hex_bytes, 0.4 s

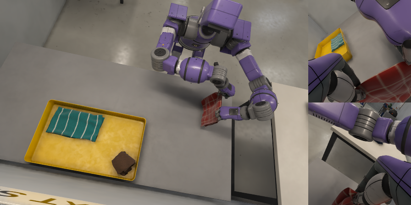R 481 883 411, -1 100 1, 98 1 -17, 0, tips 14 41 125, 17 55 127, 7 45 63, -11 43 56. L 457 882 281, 1 100 -1, 98 -1 -18, 0, tips 15 -45 124, 16 -59 124, 7 -45 63, -11 -43 56. Base. Camera 1882, 11 93 36, 99 -12 0

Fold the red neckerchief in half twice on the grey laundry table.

8239CA7C17EF7F47E6FFF8008008008008008008008008008008008008119CB7B4800800800FFF800800800800800800800800800800800800800800800
